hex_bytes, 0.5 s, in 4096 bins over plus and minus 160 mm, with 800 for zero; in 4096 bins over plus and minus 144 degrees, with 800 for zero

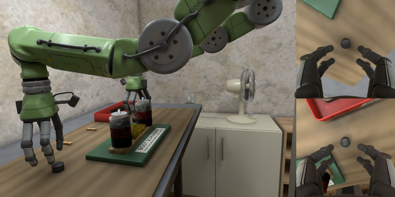R -55 205 841, 0 100 0, 61 0 79, 55, tips 18 -35 147, 18 36 147, -18 36 147, -18 -37 146. L -261 206 465, 0 100 0, 16 0 -99, 56, tips 19 36 147, 18 -36 147, -18 -36 147, -18 36 147. Base. Camera 267, -1 18 98, 100 6 0

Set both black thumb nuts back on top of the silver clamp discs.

8118029A17FF8007F8B038008127FB8007BF7F68007BF7F68008417F580180399E800800800BAF8007B47E380087A7E580086A7E580078F7E3800800800
